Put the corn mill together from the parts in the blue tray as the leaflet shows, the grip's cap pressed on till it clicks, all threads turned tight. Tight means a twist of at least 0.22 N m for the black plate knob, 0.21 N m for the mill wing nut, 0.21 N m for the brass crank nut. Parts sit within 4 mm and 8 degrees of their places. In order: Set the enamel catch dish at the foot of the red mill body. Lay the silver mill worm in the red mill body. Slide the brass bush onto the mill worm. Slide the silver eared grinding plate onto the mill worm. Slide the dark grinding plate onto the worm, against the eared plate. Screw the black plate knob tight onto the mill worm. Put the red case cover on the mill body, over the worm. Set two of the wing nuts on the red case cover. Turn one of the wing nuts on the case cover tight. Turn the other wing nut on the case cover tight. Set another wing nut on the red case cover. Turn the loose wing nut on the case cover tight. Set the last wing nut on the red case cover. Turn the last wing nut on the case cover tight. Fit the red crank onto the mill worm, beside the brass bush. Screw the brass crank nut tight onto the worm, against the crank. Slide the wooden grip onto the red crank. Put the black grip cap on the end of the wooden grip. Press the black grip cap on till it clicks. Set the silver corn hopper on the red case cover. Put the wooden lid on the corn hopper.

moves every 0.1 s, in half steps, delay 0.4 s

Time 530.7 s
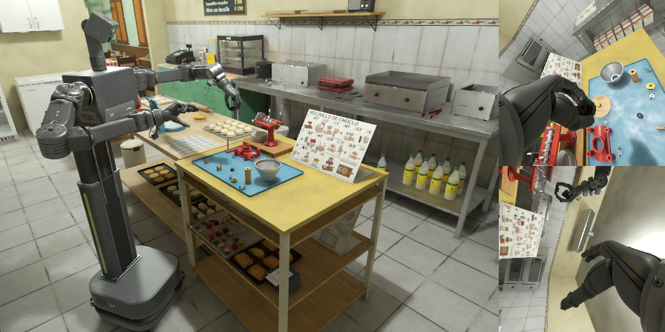C525 R440594567596519481526455585081t513491604i519588604m505587606r492534556l482533550e334594508 L476611663500600500408500540028t513481604i520441605m505440605r492464547l482465543e409577732

B511490503
B515486504
B518482506
R499500496 B522478507
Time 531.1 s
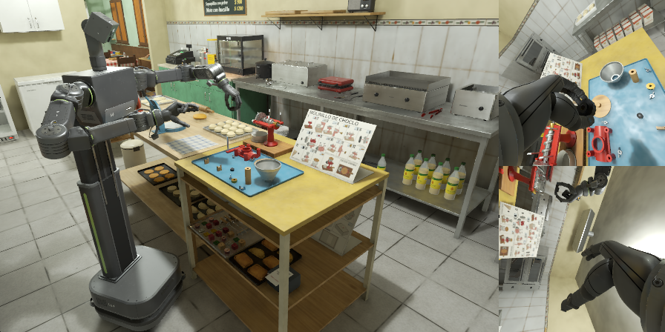C525 R441593567596519481526455586081t512490603i520590604m505590605r492534556l482533550e334594507 L476611663500600500408500540028t513481604i520441605m505440605r492464547l482465543e409577732

B526475508
B529471509
B533468510
Lt502486497i499508498m500506499 B536465511
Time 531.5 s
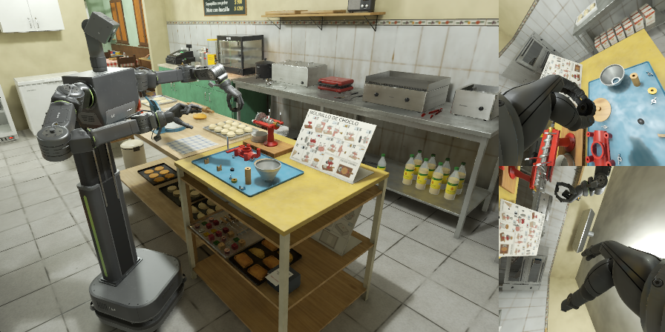C525 R445594560596520482525455586081t512490603i520590604m505590605r492534556l482533550e339594500 L480611657500600500408500539028t513481604i520441605m505440605r492464547l482465543e412577725

B539463512
B542460513
B544457514
B546455515
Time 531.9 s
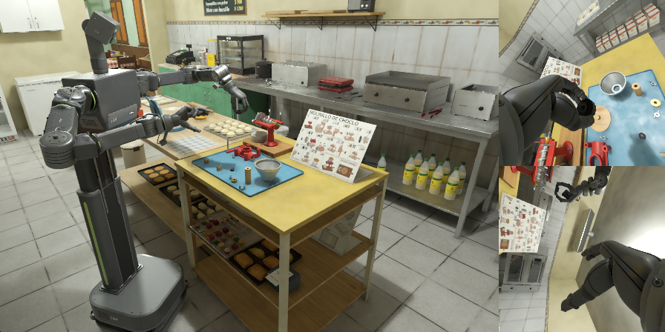C525 R456593546597519485522455587081t512490603i520590604m505590605r492534556l482533550e354594479 L487611644500600500407500536028t513481604i520441605m505440605r492464547l482465543e418577707

B548454515
B550452515
B551451516
B552450516
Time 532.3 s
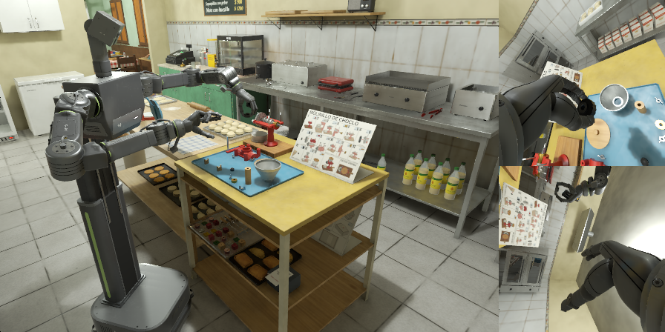C525 R468593530597520488519455587081t512490603i520590604m505590605r492534556l482533550e367594463 L497611629500600500405500533028t514482604i520441605m505440605r492464547l482465543e424577692

B553450516
B553449516
B553449517
B553450517
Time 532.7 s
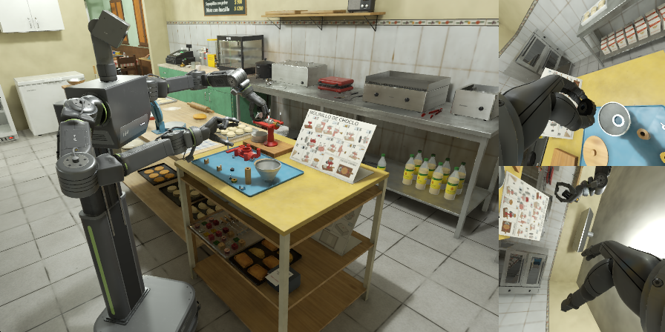C525 R486593510598519493515455588081t512490603i520590604m505590605r492534556l482533550e388594438 L509611610500600500404500528028t514482604i520441605m505440605r492464547l482465543e434577670

B552451516
B550451515
B549452515
B548454515
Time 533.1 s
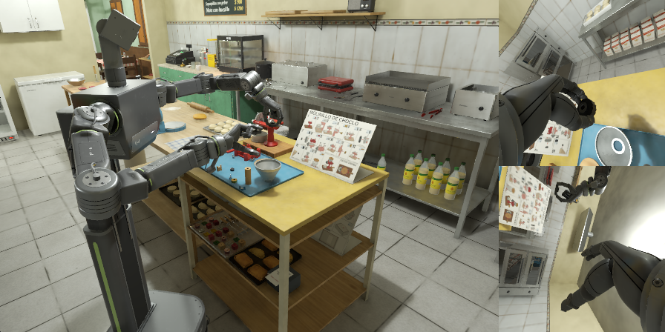C525 R506594489598520498511455589081t512490603i520590604m505590605r492534556l482533550e411594413 L524611591500600500403500523028t514482604i520441605m505440605r492464547l482465543e446577647

Lt500486497m500506498 B546456514
L497498501 B544458514
B541460513
B538463512
